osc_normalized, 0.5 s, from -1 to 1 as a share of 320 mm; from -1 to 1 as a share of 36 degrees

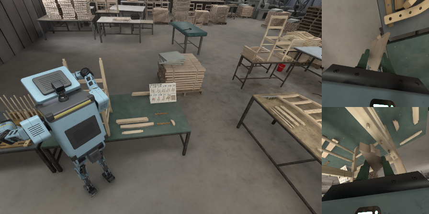R 526 -208 1076, 22 -45 -87, 91 42 1, 34. L 558 376 818, 0 1 -100, 37 -93 -1, 34. Base. Camera -1133 272 2130, 47 -61 -64, -76 -65 4

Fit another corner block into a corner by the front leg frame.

[0.000, 0.000, 0.000, 0.000, 0.000, 0.000, 1.00, 0.000, 0.000, 0.000, 0.000, 0.000, 0.000, 0.56, 0.283, 0.154, -0.273]
